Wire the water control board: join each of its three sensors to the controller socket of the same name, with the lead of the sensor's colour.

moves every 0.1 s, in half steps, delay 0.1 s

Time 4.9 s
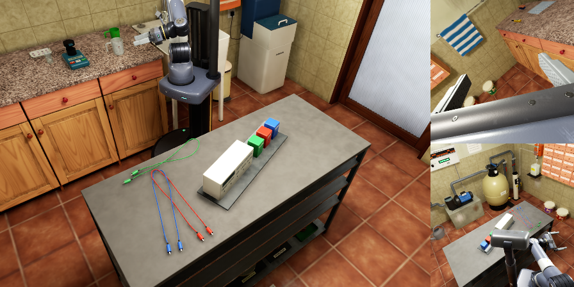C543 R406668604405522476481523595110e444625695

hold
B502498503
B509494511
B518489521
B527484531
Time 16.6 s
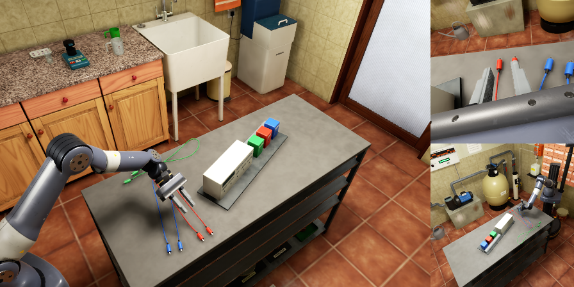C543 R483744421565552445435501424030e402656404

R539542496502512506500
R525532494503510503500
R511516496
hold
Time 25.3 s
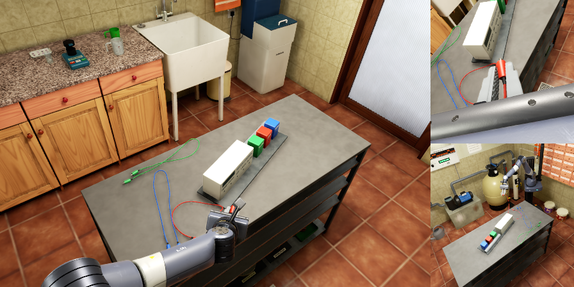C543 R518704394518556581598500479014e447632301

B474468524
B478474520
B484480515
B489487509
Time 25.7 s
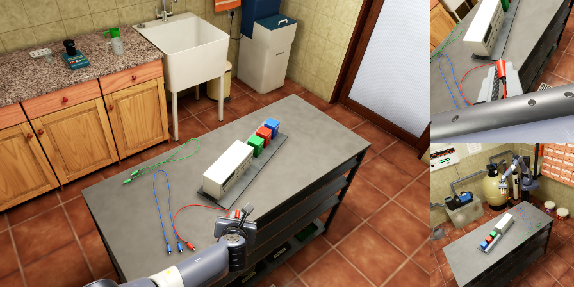C543 R521704390512556582599500485014e458632292

B494493505
B499497502
B502495501
B504489503
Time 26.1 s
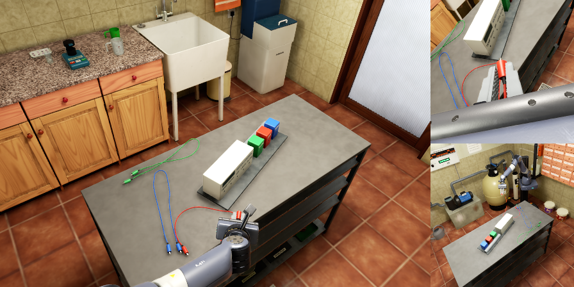C543 R522704390511556582599500487014e461632290

B506483505
B508478506
B509473507
B511468509
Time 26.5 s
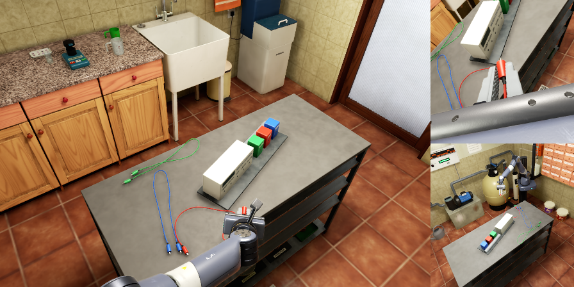C543 R528704395509556583599500489014e469632294

B513463511
B514459512
B516454514
B518450515
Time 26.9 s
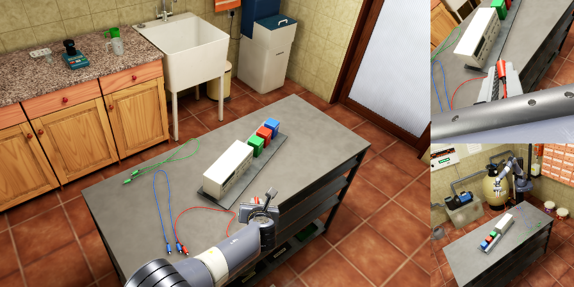C543 R538704405507556583600500492014e480632301

B519446515
B520443516
B521440518
B522438518
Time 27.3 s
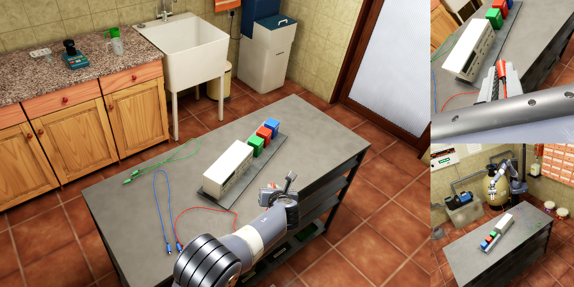C543 R553704420503556583600500496014e500632313

B523435518
B524434519
B524433520
B524432520
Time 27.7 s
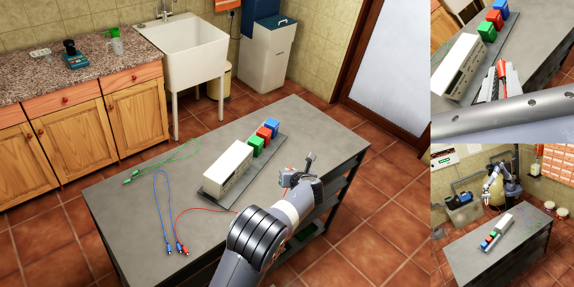C543 R570704440498556583600500502014e523632329

B524431520
B525431520
B525430520
B524432520
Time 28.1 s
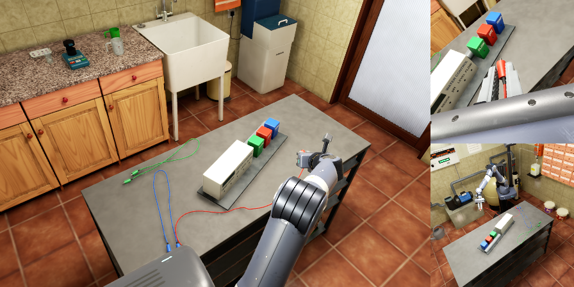C543 R588704461493556583600500508014e546632348

B524433520
B523436519
B523437518
B522439517
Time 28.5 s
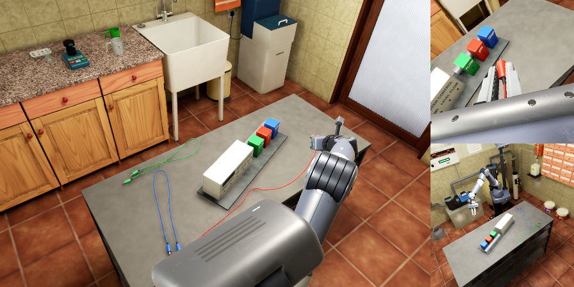C543 R604704486487556582599500515014e573632373

B520442517
B519445516
B518449515
B519452515
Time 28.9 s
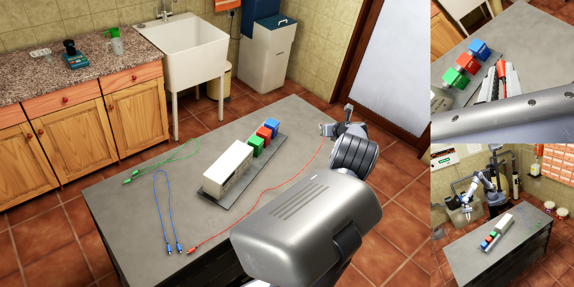C543 R614702499484555582598500519014e587632386

B518457515
B516463513
R503508510500500500500 B513468511
B510472508
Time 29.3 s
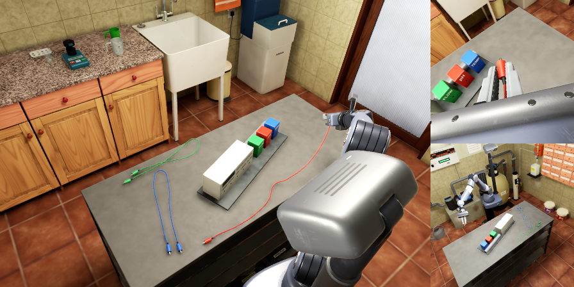C543 R621703516481555581597500523014e600634402

B507476505
B504481504
B502487503
B501492502
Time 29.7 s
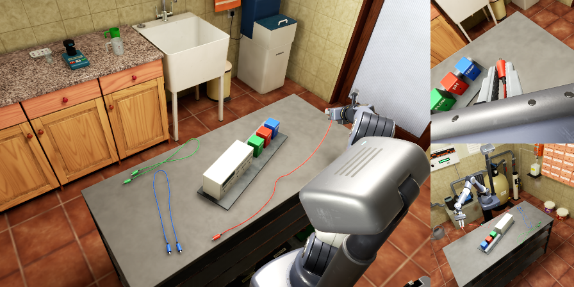C543 R625704524479555581597500525014e607634412

hold
hold
hold
hold
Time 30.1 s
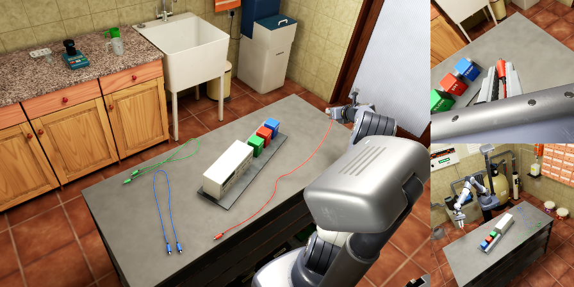C543 R626703525479555581597500525014e609634413

R494520506500498500500
R485536507500496500500
R475550508500488500500
R469556508500478500500
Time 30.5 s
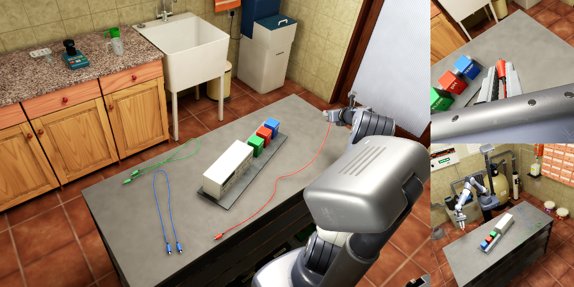C543 R623708525477555580596500528014e609635414

R465562509501472502500
R461566510501468502500
R458568512500466500500
R456568512500466500500
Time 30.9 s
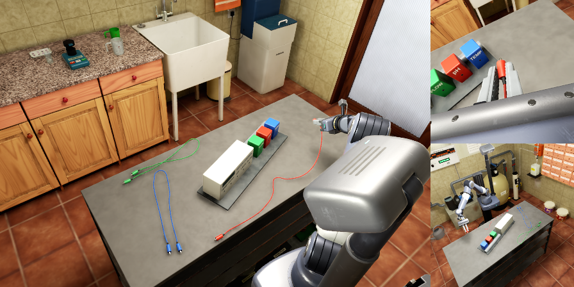C543 R615722526460555573588500548014e612642422

R456566514500468500500
R454564515499468503500
R451564518499468503500
R452562520500468500500
